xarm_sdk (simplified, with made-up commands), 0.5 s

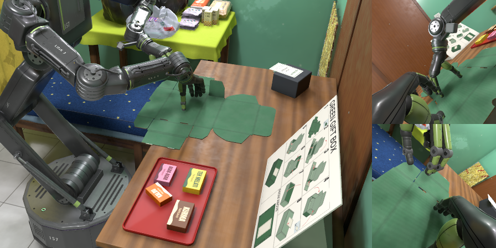R 535 14 823, 9 -1 -100, 9 100 -1, 91, tips 15 -6 124, 21 100 126, 4 100 125, -13 101 122, -28 99 105. L 425 93 876, 49 -20 -85, -78 33 -53, 43, tips 15 -22 124, 23 -80 126, 6 -81 125, -10 -41 65, -22 -39 58. Base. Camera 872 -1246 1615, -22 79 -57, 96 28 2
right.set_servo_cartesian([535.4, 13.8, 822.8, -179.6, 5.1, 175.1])
right.set_gripper_position(804)
right.move_thumb(14.7, -5.9, 124.4)
right.move_index(20.6, 99.7, 125.6)
right.move_middle(3.8, 100.1, 125.0)
right.move_ring(-12.5, 100.8, 121.9)
right.move_little(-27.7, 99.2, 105.1)
left.set_servo_cartesian([424.9, 92.6, 876.5, -148.1, 0.3, -112.9])
left.set_gripper_position(382)
left.move_thumb(15.4, -22.2, 123.8)
left.move_index(23.0, -79.8, 125.5)
left.move_middle(6.4, -80.9, 124.9)
left.move_ring(-9.9, -40.6, 64.9)
left.move_little(-21.5, -39.3, 58.2)
base.move(0.0, 0.0, 0.0)

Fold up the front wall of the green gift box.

right.set_servo_cartesian([530.9, 8.8, 794.6, -179.6, 5.3, 175.0])
right.set_gripper_position(802)
right.move_thumb(14.9, -6.0, 124.3)
right.move_index(20.6, 99.5, 125.6)
right.move_middle(3.9, 100.2, 125.0)
right.move_ring(-12.5, 101.0, 121.9)
right.move_little(-27.9, 100.8, 104.8)
left.set_servo_cartesian([347.2, 63.6, 814.6, -129.3, 0.1, -106.9])
left.set_gripper_position(536)
left.move_thumb(15.1, -8.8, 124.3)
left.move_index(23.5, -84.2, 125.3)
left.move_middle(6.4, -85.3, 125.3)
left.move_ring(-9.9, -39.4, 66.0)
left.move_little(-21.3, -39.6, 59.3)
